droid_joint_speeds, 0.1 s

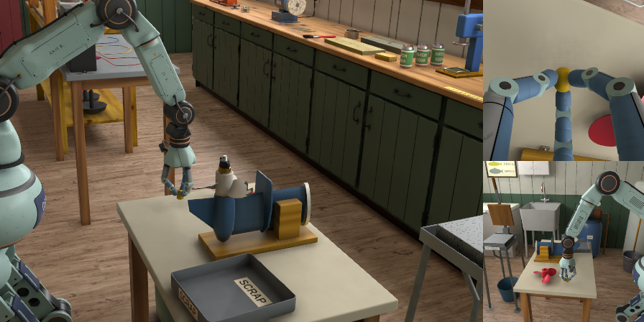R joints -11 44 104 -3 24 16, 462 98 45, 1 0 -100, 100 -4 1, 13, tips 0 -15 146, 13 7 145, -12 7 145. Torso joints 283. Base. Camera 217 -1551 796, 24 90 -36, 97 -24 3

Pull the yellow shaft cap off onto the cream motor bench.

[0.02, 0.17, -0.09, 0.00, -0.08, -0.02, 1.00, 0.000, 0.000, 0.000, 0.000, 0.000, 0.000, 0.000, 0.000, 0.000, 0.000, 0.000, 0.000, 0.00]
